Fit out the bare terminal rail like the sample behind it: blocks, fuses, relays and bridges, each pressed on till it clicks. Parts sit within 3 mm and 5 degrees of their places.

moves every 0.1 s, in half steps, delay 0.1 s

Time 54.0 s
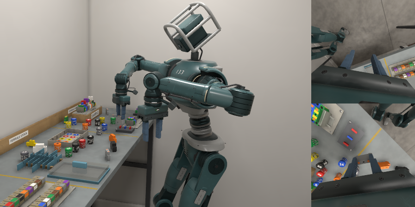C511 R458607676499600500568500427035e477537747 L503584528500600500424500435050e573540503

R529500624500458500500
R529500624503458500500
R529500624501458502500
R527502623500460500500e644544528
R529502624500460500500e637546511
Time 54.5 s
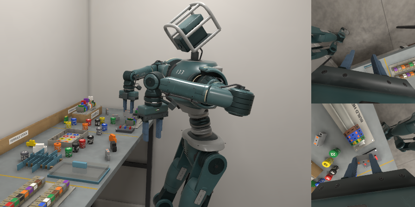C511 R466607708499600500590501457035e513546766 L503584528500600500424500435050e573540503

R525508605502464499500
R516520572503476500500
R508522539503486500500
R502514516
hold
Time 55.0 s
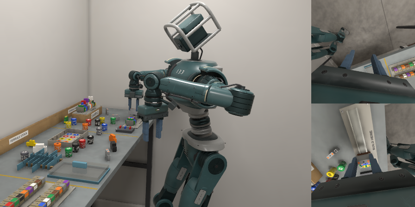C511 R471610730499600500598501481035e537553767 L503584528500600500424500435050e573540503

hold
hold
R497520495
R494540492
R495546493
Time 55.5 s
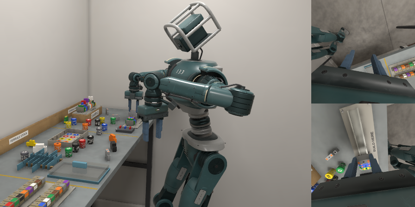C511 R471614730499600500598501482035e537552767 L503584528500600500424500435050e573540503

R498540497e490504500
R500530497e492504499
R499522498
R500518500
R500518500
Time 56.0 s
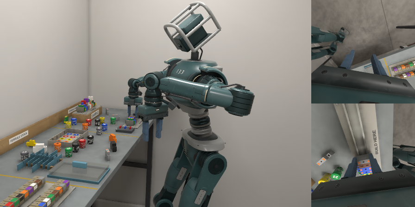C511 R471622729499600500598501482035e534552767 L503584528500600500424500435050e573539503

R500524500
R500530500
R498530501
hold
hold
R500518503
